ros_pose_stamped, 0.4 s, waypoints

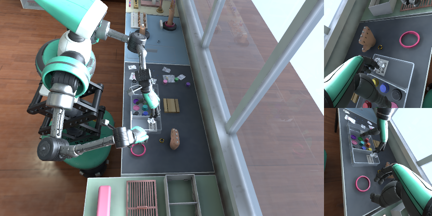R 401 -417 916, 0 0 -100, 59 81 0, 30, tips 16 24 124, 23 69 125, 6 70 125, -10 40 66, -21 39 60. L 446 -193 864, -21 15 -97, -78 57 26, 92, tips 15 12 123, 21 -90 126, 4 -99 126, -13 -91 122, -31 -95 107. Base. Camera 398 -930 1827, 11 62 -78, 99 0 14
right_pose: {position: {x: 0.4005, y: -0.4173, z: 0.9161}, orientation: {x: -0.308, y: -0.951, z: 0.000, w: 0.003}}
right_gripper: {position: 0.0304}
right_thumb: {thumb_x: 0.0155, thumb_y: 0.0241, thumb_z: 0.1244}
right_index: {index_x: 0.0235, index_y: 0.0694, index_z: 0.1254}
right_middle: {middle_x: 0.0064, middle_y: 0.0697, middle_z: 0.1253}
right_ring: {ring_x: -0.0096, ring_y: 0.0399, ring_z: 0.0662}
right_little: {little_x: -0.0212, little_y: 0.0394, little_z: 0.0596}
left_pose: {position: {x: 0.4459, y: -0.1926, z: 0.8636}, orientation: {x: 0.452, y: -0.883, z: -0.116, w: 0.058}}
left_gripper: {position: 0.0916}
left_thumb: {thumb_x: 0.0149, thumb_y: 0.0121, thumb_z: 0.1229}
left_index: {index_x: 0.0213, index_y: -0.0899, index_z: 0.1256}
left_middle: {middle_x: 0.0039, middle_y: -0.0991, middle_z: 0.1255}
left_ring: {ring_x: -0.0125, ring_y: -0.0910, ring_z: 0.1219}
left_little: {little_x: -0.0309, little_y: -0.0953, little_z: 0.1071}
base: {forward: 0.0000, left: 0.0000, turn_left: 0.000}

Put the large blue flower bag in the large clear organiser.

right_pose: {position: {x: 0.4012, y: -0.4173, z: 0.9155}, orientation: {x: -0.313, y: -0.950, z: 0.001, w: 0.001}}
right_gripper: {position: 0.0307}
right_thumb: {thumb_x: 0.0153, thumb_y: 0.0234, thumb_z: 0.1240}
right_index: {index_x: 0.0236, index_y: 0.0700, index_z: 0.1256}
right_middle: {middle_x: 0.0071, middle_y: 0.0700, middle_z: 0.1256}
right_little: {little_x: -0.0207, little_y: 0.0398, little_z: 0.0592}
left_pose: {position: {x: 0.4509, y: -0.1925, z: 0.8336}, orientation: {x: 0.452, y: -0.883, z: -0.116, w: 0.059}}
left_gripper: {position: 0.0926}
left_thumb: {thumb_x: 0.0147, thumb_y: 0.0118, thumb_z: 0.1227}
left_index: {index_x: 0.0212, index_y: -0.0906, index_z: 0.1256}
left_middle: {middle_x: 0.0042, middle_y: -0.0980, middle_z: 0.1254}
left_ring: {ring_x: -0.0126, ring_y: -0.0912, ring_z: 0.1221}
left_little: {little_x: -0.0309, little_y: -0.0955, little_z: 0.1072}
base: {forward: -0.0002, left: 0.0001, turn_left: 0.000}
